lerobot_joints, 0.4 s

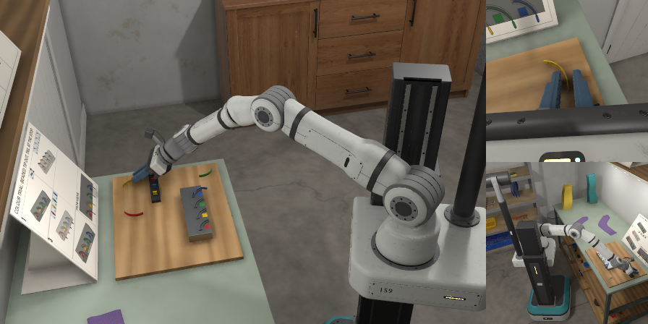R joints 115 68 60 -101 -27 -101, -211 -805 811, 12 -78 -62, -99 -16 0, 16. Torso joints 467. Base. Camera 1150 -166 1877, -80 -17 -57, -19 98 -4
{"j1.pos": 115.2, "j2.pos": 68.4, "j3.pos": 60.1, "j4.pos": -100.5, "j5.pos": -26.6, "j6.pos": -101.4, "grip.pos": 14, "t1.pos": 467.3, "forward.pos": 0.0, "left.pos": 0.0, "turn_left.pos": 0.0}

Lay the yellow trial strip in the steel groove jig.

{"j1.pos": 115.2, "j2.pos": 68.4, "j3.pos": 60.1, "j4.pos": -100.4, "j5.pos": -26.6, "j6.pos": -101.5, "grip.pos": 0, "t1.pos": 467.3, "forward.pos": -0.1, "left.pos": 0.0, "turn_left.pos": 0.0}
